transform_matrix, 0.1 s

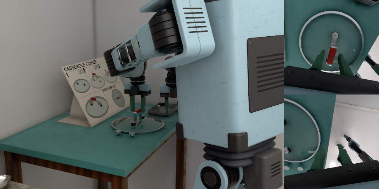R 361 -109 82, 1 -1 -100, -66 -75 0, 38. L 508 -32 77, 0 -1 -100, -87 -49 0, 38. Base. Camera -700 906 528, 76 -60 -24, -62 -78 0
right matrix: 0.751 -0.660 0.012 0.361 -0.660 -0.751 -0.008 -0.109 0.014 -0.002 -1.000 0.082; gripper: 0.038
left matrix: 0.486 -0.874 0.005 0.508 -0.874 -0.486 -0.006 -0.032 0.008 -0.001 -1.000 0.077; gripper: 0.038
base: 0.000 0.000 0.000

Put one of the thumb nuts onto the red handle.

right matrix: 0.751 -0.660 0.012 0.361 -0.660 -0.751 -0.008 -0.109 0.014 -0.002 -1.000 0.083
left matrix: 0.517 -0.856 0.005 0.502 -0.856 -0.517 -0.006 -0.016 0.008 -0.001 -1.000 0.100
